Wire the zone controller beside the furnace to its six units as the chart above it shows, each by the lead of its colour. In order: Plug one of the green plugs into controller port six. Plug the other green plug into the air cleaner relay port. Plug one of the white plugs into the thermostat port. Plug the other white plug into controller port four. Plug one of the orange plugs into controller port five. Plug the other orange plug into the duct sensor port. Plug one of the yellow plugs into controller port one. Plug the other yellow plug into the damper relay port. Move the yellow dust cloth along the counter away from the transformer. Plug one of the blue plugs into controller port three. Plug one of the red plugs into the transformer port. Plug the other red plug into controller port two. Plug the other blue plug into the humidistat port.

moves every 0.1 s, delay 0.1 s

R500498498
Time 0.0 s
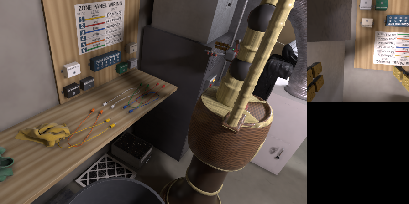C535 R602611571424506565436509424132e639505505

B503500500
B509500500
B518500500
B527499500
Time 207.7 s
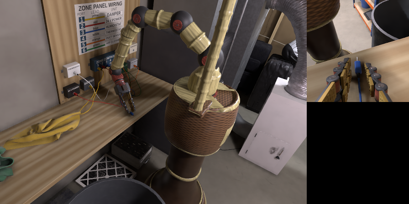C535 R484714520546568443422500438028e491570539

hold
hold
hold
R502499500
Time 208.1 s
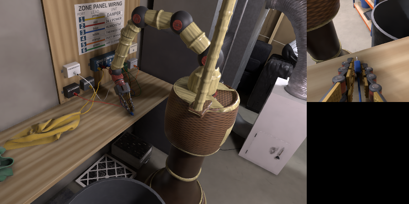C535 R484714520545568443422500438014e491570539

hold
hold
hold
R499486502500502500500
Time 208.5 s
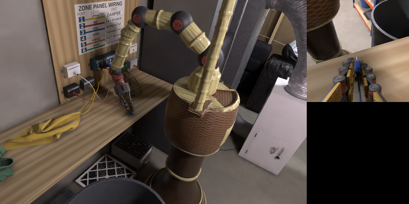C535 R484714520545568443422500438013e491570539

R495472504500505500500
R492458506500510500500
R492452506499515500500
R492450506499518500500
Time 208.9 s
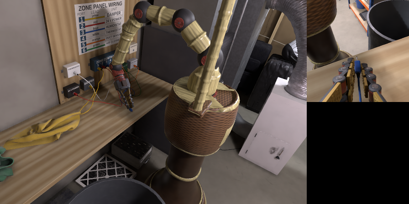C535 R482704521541569440417500444013e494561540

R493451505499519500500
R494451505499519499500
R494451505499518499500
R495451505499518500500
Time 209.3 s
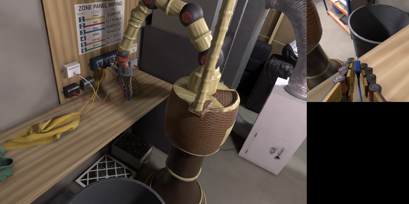C535 R478684524523569431405500469013e505544543

R495451505500518500500
R496451505500519500500
R496451505499519500500
R496451505499518500500
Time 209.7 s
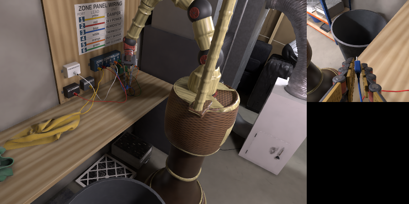C535 R476664526503569428400500496013e519526541

R495452506499518500500
R496452508499518500500
R498453512499519500500
R502457520499519500500
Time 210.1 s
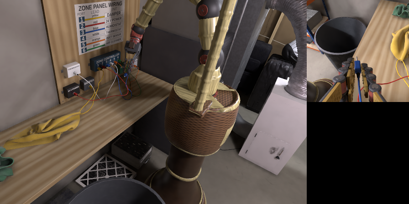C535 R474644529483569429403500523013e534512535

R507464528499518500500
R512475536499518500500
R515486542500518500500
R517498544500518499500
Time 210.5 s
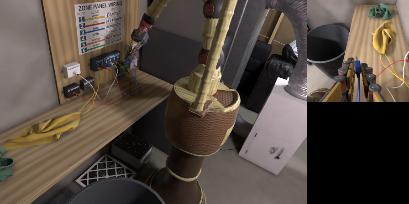C535 R476629540464568436413500549013e548503532

R518504544500519499500
R518509543500519500500
R519510542501519500500
R519511542501519499500
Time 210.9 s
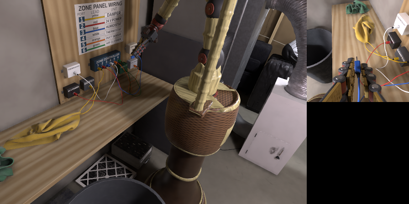C535 R484630558448567448430500571013e556502536

R519510542501519499500
R519510542501519500500
R518511543501519500500
R518511543501519499500
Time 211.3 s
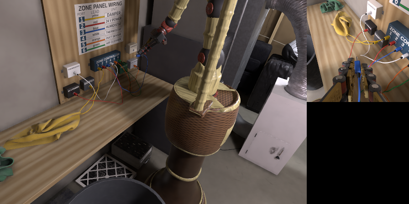C535 R493634576436568464452500588013e562504542

R518510543501519499500
R518510542501519499500
R518510542501519500500
R516511543501519500500
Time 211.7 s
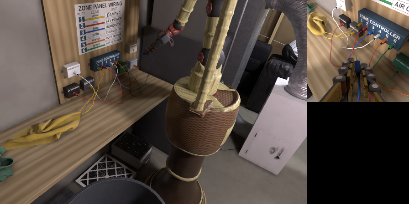C535 R502639595429568483477501597013e568506547

R514512544501519499500
R508514544501519499500
R501515544501520499500
R493516543501520500500
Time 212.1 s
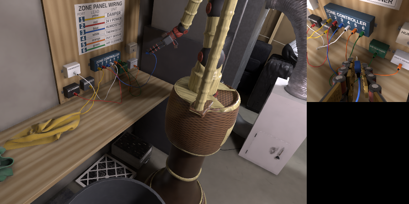C535 R509645614427568503504501600013e571510553

R487517541501520500500
R480518537501520499500
R474518534501519499500
R469518530501519500500
